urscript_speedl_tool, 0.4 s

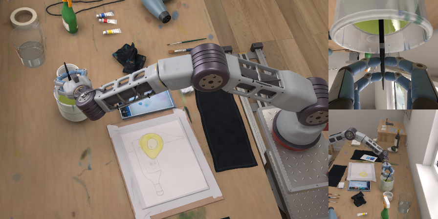R -269 1192 914, -44 47 76, -87 -1 -49, 6, tips 18 -12 130, 18 10 130, -18 9 130, -18 -10 129. Camera 1355, 5 83 55, 100 -6 0

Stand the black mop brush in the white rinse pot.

speedl(in_tool([0.045, -0.002, 0.025, 0.00, 0.00, 0.00]), a=5)
rq_move(255)
set_thumb([0.000, -0.002, 0.002])
set_index([0.000, 0.008, 0.004])
set_middle([0.000, 0.007, 0.004])
set_ring([0.000, -0.004, 0.001])
